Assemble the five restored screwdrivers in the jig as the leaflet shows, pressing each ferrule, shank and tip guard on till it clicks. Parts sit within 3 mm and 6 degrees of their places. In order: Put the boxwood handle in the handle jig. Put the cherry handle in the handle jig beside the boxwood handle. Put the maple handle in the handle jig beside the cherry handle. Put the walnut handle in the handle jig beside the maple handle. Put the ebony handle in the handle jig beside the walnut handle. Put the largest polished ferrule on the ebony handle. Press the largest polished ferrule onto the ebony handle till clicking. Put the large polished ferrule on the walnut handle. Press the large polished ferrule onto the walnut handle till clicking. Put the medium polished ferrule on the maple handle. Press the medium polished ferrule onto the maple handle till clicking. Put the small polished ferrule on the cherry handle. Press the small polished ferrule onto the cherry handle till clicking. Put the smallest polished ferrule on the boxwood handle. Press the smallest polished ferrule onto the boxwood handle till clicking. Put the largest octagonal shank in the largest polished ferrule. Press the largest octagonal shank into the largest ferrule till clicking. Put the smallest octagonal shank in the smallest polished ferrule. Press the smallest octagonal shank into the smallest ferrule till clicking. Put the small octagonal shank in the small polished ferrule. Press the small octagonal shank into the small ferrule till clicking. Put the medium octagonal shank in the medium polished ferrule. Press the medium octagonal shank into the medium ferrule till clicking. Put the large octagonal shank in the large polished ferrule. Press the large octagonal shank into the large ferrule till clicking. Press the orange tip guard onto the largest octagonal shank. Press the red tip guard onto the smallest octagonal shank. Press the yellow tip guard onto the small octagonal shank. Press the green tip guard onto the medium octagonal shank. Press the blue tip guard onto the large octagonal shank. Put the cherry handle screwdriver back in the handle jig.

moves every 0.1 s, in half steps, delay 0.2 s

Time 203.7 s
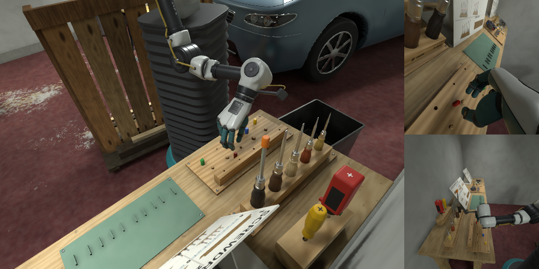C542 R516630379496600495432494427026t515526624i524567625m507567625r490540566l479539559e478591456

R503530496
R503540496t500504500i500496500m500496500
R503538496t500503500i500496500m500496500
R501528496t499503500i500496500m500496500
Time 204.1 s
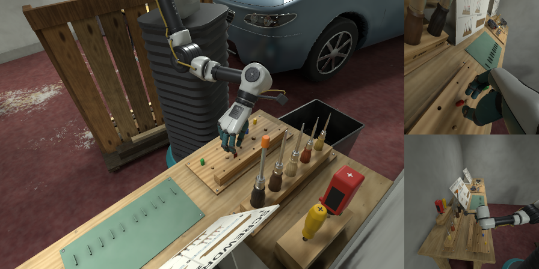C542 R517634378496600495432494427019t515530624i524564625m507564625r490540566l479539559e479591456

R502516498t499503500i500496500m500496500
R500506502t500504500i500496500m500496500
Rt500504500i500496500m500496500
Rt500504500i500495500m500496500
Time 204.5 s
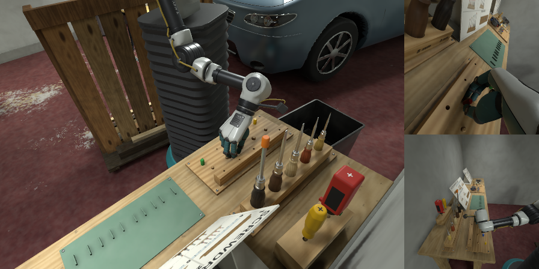C542 R517640377495600495432494427010t515533624i524559625m507559625r490540566l479539559e480590456

Rt500499500i500495500m500501500
Ri500495500m500501500
Rt500504499i499499499m500498499
Rt501510498i499499499m499495499r500500498l500501499
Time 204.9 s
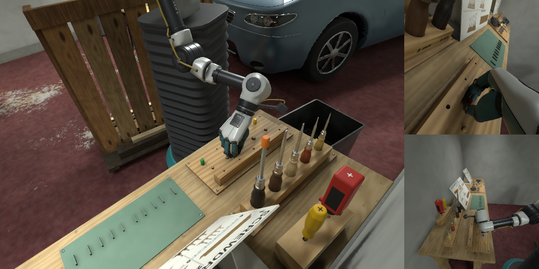C542 R517640377496600495432494427006t515534625i524554626m507558625r490540566l479539559e480590456

R500492502t501508498i499500499m499496499r500500497l500500497
R500476502r500500497
R503456504t501506498i499497499m500496498r500500497l501500497
R510442511500496500500t501507498i499496499r500500497
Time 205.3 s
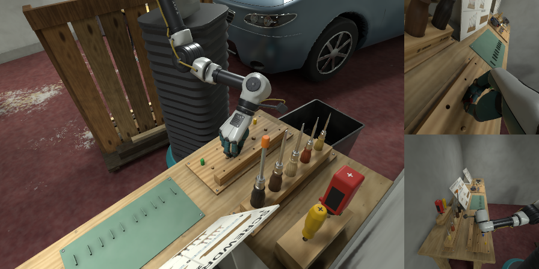C542 R517640377496600495432494427004t515537624i524555625m506557626r490540564l479539557e480590456

R522432517500490500500r500500497l501501498
R545426520500482500500t500508498m500496498r500500497l500501498
R563426518500476500500i499496498l500500498
R578430508500474500500m500495498r500501498l500501498
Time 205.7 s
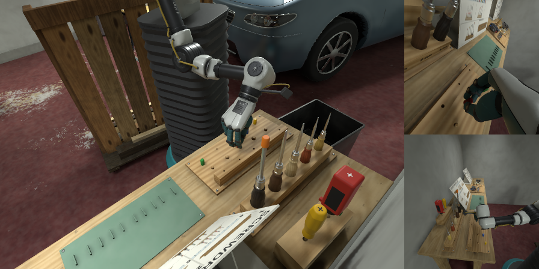C542 R521627379496600495436493423003t515537624i524554625m506556625r490540560l479540554e480590457

R584436497500476500500t501509497r500501498
R587440488500476500500l500501499
R587444488500476500500r499501499l500501499
R587442488500474500500r499501499
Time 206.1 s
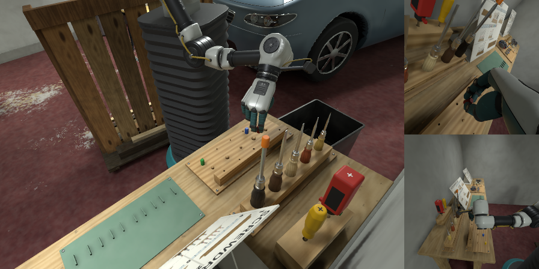C542 R537614380497600494451494413003t515537624i524554625m506556625r491541558l479541552e491586457

R586442493500474500500t501510497i499495499l500501499
R586440493498474498500m499494497r500501499
R588442494498474498500i499495498
R590446492500474498500r500501499
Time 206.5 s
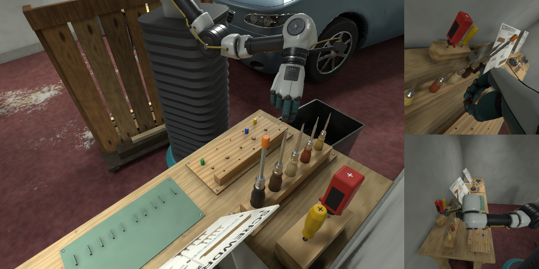C542 R556602377497600494468494405003t515537624i524554625m506556625r490542556l478542551e505577455

R588452492500476498500
R574464494500480498500
R554476495500486500500
R528488498500492500500
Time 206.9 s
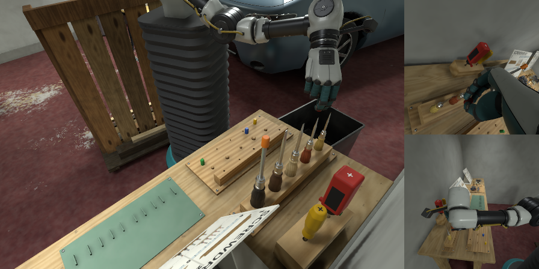C542 R575592375499600494485494401002t515537624i524553625m505556625r490543556l478542551e517564453

R508492503
R499496504
hold
hold
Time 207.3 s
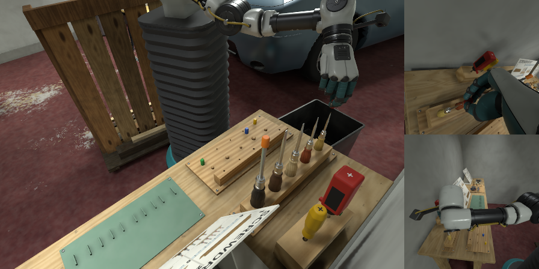C542 R580591374499600494490494401002t515537624i524553625m505556625r490543556l478542551e521557452

hold
hold
R498498502
Rt500510497
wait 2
R501506504
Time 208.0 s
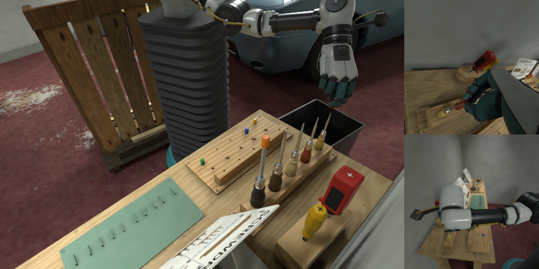C542 R580591374499600494490494401002t515537624i524553625m505556625r490543556l478542551e521557452

R503514504
R503516504
R501510504
R499504504498500498500
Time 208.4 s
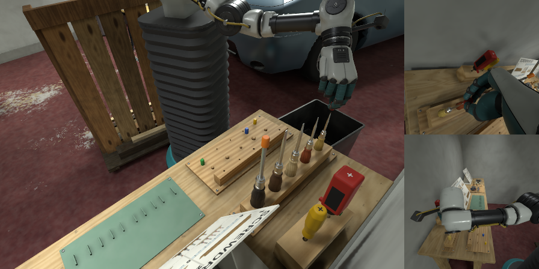C542 R580593374499600494490494401002t515537624i524553625m505556625r490543556l478542551e521557452

R499502504
R498504502
R500504502
R498502502
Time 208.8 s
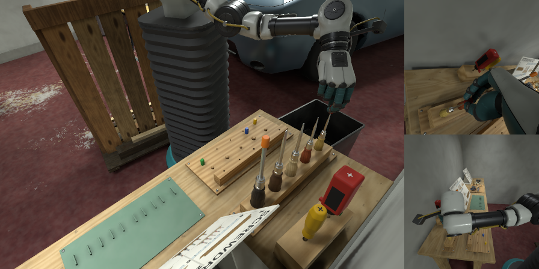C542 R581595374500600493490493401002t515537624i524553625m505556625r490543556l478542551e521558453

hold
hold
hold
hold
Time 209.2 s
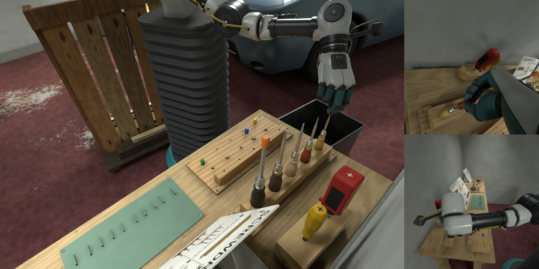C542 R581596374500600493490493401002t515537624i524553625m505556625r490543556l478542551e521559453

R499496504
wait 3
R499506504t500515495i498494498m500491496
R499516504t500517493i498493497m500490495
R497520504t500517493i498492497m500489495
R498516502
R498514502
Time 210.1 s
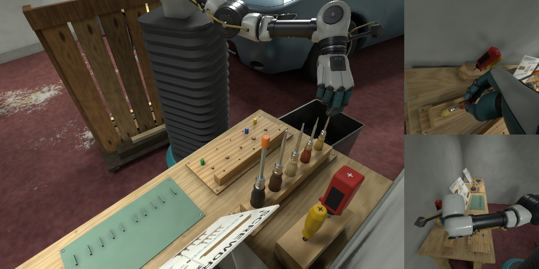C542 R581598374500600493490493401001t514538624i523553625m506556625r490543556l478542551e520559453

R499518504
R497522504
R497524504
hold
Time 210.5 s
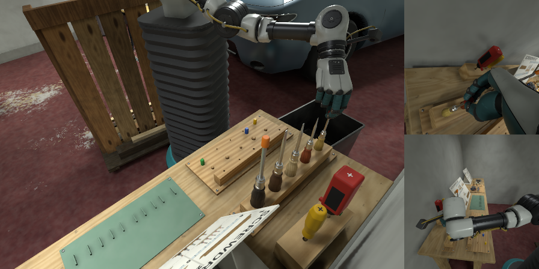C542 R581600374500600492490492401001t514539624i523552625m506556625r490543556l478542551e520559453

R497522504
hold
hold
R499508504t501515495i498494498
R497494506
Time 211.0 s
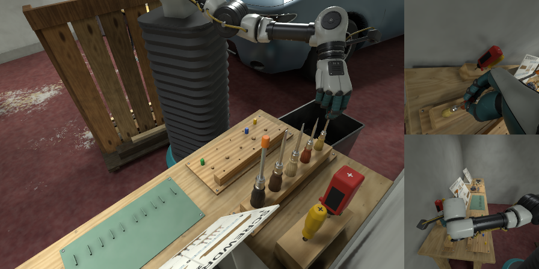C542 R581600374500600492490492401000t514539623i523552625m506556625r490543556l478542551e520559453

R499484504t501513496i499495498m500490495
R499480504
R499480504t501513496
hold
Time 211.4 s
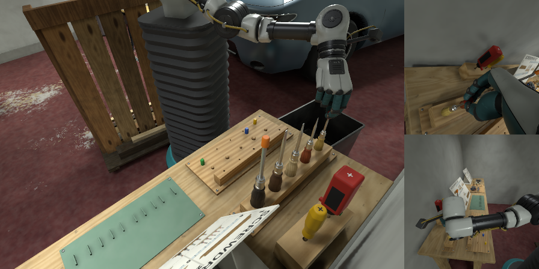C542 R580599374499600493490493401001t514538624i524552625m506557625r490543556l478542551e520559453

Rt500512495i498496498
Rm499490495
hold
hold
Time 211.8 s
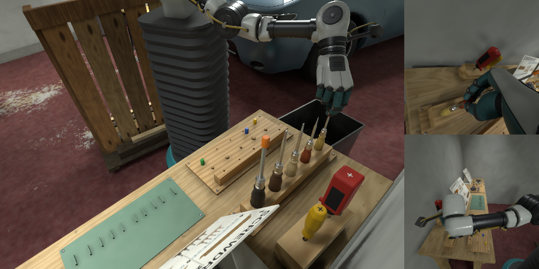C542 R580598374500600493490493401001t514538624i524553625m507557625r490543556l478542551e520559453

R500502502
R499508504
R499508504t501512496i499496499
R499506504
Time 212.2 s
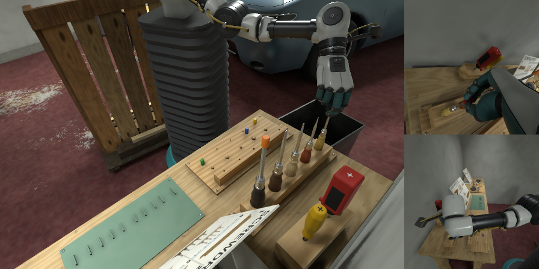C542 R580599374500600493490493401001t514538624i523553625m506556625r490543556l478542551e520559453

hold
hold
R498498502t501509497m500492496
R498492502t500503499i500499500m500497499
R498474502t500499500i500501500m500501500
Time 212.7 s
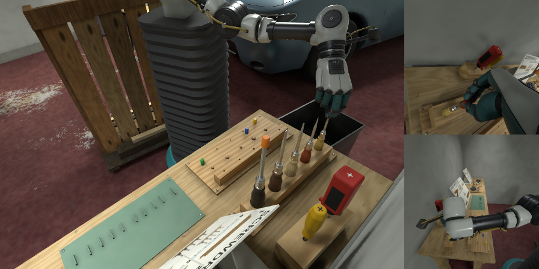C542 R580600374500600493490493401002t514538624i523553625m506556625r490543556l478542551e520560453

R499456504500498500500t500497500i500503500m500503500
R491456511500490500500t500495500i500505500m500505500
R483470520500480500500t501489500i500514500m500511500r500498504l500498504
R472484530500470500500t501492500m500509500r500499504l500499503
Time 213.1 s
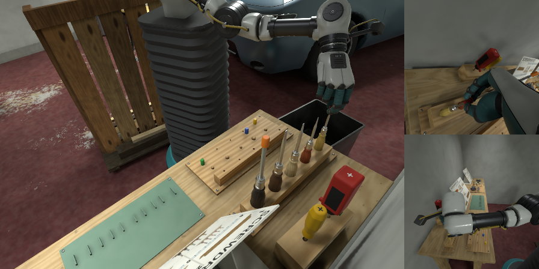C542 R580595374500600493492493401007t514535624i524555625m506559625r490543556l478542551e520559453

R468490534500464500500i500508500m500505500r500498507l501498506
R465500539500462500500i500502500r500499505l500500503
R467508539500462500500m500499500r500500504l500500503
R465516541500462500500r500500502l500500502
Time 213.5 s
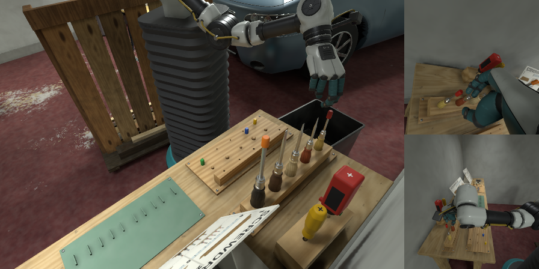C542 R575592380501600493514493401026t515526624i524568625m506568625r490540562l479540556e513570456

R465522539500462500500r500500502
R465528541500462500500
R463532543500462500500r500500501l500499501
R463534543502462500500
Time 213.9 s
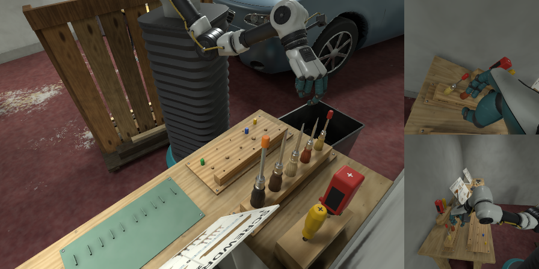C542 R567597388503600494541493409026t515526624i524568625m506567625r490540565l478540558e502582461

R463536543502462500500
R463534541500462500500l501500501
R461534543500462500500
R461534543500462500500
